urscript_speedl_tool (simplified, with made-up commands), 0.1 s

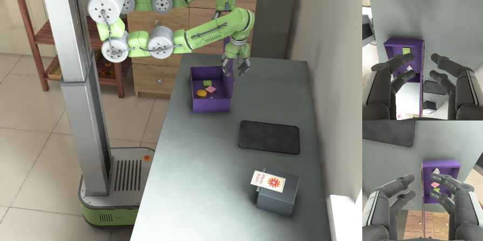R 208 949 1383, 0 98 18, -100 0 -2, 28, tips 18 -21 147, 18 22 146, -18 22 146, -18 -22 146. L 195 950 1724, 2 98 -17, 100 -1 7, 28, tips 18 22 147, 18 -22 146, -18 -22 146, -18 22 146. Base. Camera 1208, -1 66 75, 100 1 0

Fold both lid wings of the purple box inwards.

right: speedl(in_tool([-0.003, -0.002, 0.020, 0.00, 0.00, 0.00]), a=5)
right: rq_move(200)
right: set_thumb([0.000, 0.000, 0.000])
right: set_index([0.000, 0.000, 0.000])
right: set_middle([0.000, 0.000, 0.000])
right: set_ring([0.000, 0.000, 0.000])
left: speedl(in_tool([0.003, 0.002, 0.014, 0.00, 0.00, 0.00]), a=5)
left: rq_move(199)
left: set_thumb([0.000, 0.000, 0.000])
left: set_index([0.000, 0.000, 0.000])
left: set_middle([0.000, 0.000, 0.000])
left: set_ring([0.000, 0.000, 0.000])
set_base([0.000, 0.000, 0.00])
